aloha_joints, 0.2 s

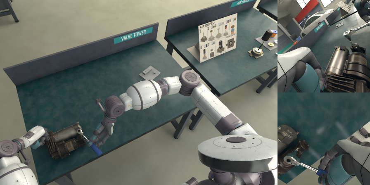R joints 125 10 -86 93 -74 64 -17, 627 341 135, -20 92 -33, -8 -35 -93, 12, tips 21 40 153, 34 71 154, 10 75 155. L joints 111 69 -70 70 125 -68 -64, 812 538 97, 12 -16 -98, -55 81 -20, 0, tips 30 -55 100, 25 -63 154, 8 -54 93. Torso joints 275. Base. Camera 209 401 1134, 45 -37 -81, -58 -81 5
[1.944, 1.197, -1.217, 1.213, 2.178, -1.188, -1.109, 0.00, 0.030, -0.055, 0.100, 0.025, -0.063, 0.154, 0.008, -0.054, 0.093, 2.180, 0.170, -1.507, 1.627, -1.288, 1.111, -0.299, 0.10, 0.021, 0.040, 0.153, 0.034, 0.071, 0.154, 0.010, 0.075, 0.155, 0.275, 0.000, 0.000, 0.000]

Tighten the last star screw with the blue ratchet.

[1.930, 1.184, -1.229, 1.198, 2.167, -1.184, -1.120, 0.00, 0.030, -0.054, 0.100, 0.024, -0.068, 0.156, 0.008, -0.054, 0.093, 2.133, 0.138, -1.447, 1.423, -1.131, 1.369, -0.767, 0.00, 0.040, 0.087, 0.128, 0.030, 0.053, 0.146, 0.007, 0.046, 0.138, 0.274, 0.000, 0.000, 0.000]
